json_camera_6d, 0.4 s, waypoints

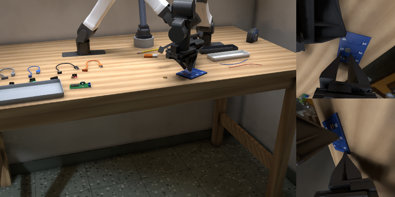R 181 -135 1399, 47 86 -18, -39 39 83, 0. L 158 -123 1350, -1 88 47, 70 34 -63, 25. Camera 499, 0 -90 -43
{"right": {"position": [0.181, -0.135, 1.399], "rotation": [-0.789, 0.326, -0.522, -0.392, 0.386, 0.835], "gripper": 0.000}, "left": {"position": [0.158, -0.123, 1.350], "rotation": [0.715, -0.322, 0.620, 0.699, 0.342, -0.628], "gripper": 0.025}}

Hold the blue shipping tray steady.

{"right": {"position": [0.181, -0.135, 1.399], "rotation": [-0.790, 0.323, -0.521, -0.386, 0.399, 0.832], "gripper": 0.000}, "left": {"position": [0.158, -0.123, 1.352], "rotation": [0.715, -0.323, 0.620, 0.699, 0.334, -0.632], "gripper": 0.000}}
